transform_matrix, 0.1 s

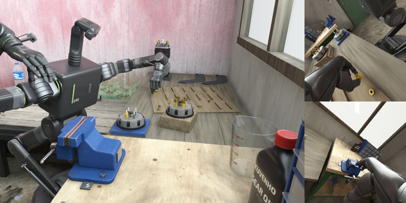R 328 -376 304, 35 0 -94, 94 1 35, 96, tips 15 -12 123, 21 106 124, 4 106 125, -13 107 122, -28 104 102. L 306 443 43, 0 0 -100, -20 98 0, 3, tips 15 -33 124, 16 -59 125, 7 -44 70, -10 -40 62, -21 -40 56. Base. Camera 1056 -906 541, -46 82 -34, 87 50 2
right matrix: -0.005 0.938 0.346 0.328 1.000 0.006 -0.001 -0.376 -0.003 0.346 -0.938 0.304; gripper: 0.096; thumb: 0.015 -0.012 0.123; index: 0.021 0.106 0.124; middle: 0.004 0.106 0.125; ring: -0.013 0.107 0.122; little: -0.028 0.104 0.102
left matrix: -0.979 -0.203 -0.002 0.306 -0.203 0.979 -0.002 0.443 0.002 -0.002 -1.000 0.043; gripper: 0.003; thumb: 0.015 -0.033 0.124; index: 0.016 -0.059 0.125; middle: 0.007 -0.044 0.070; ring: -0.010 -0.040 0.062; little: -0.021 -0.040 0.056
base: 0.000 0.000 0.000

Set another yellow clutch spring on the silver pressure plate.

right matrix: -0.005 0.939 0.345 0.328 1.000 0.006 0.000 -0.376 -0.002 0.345 -0.939 0.304
left matrix: -0.987 -0.160 -0.002 0.315 -0.160 0.987 -0.002 0.410 0.002 -0.002 -1.000 0.056; gripper: 0.000; thumb: 0.016 -0.044 0.121; index: 0.018 -0.048 0.121; middle: 0.007 -0.044 0.067; ring: -0.010 -0.040 0.059; little: -0.020 -0.040 0.054
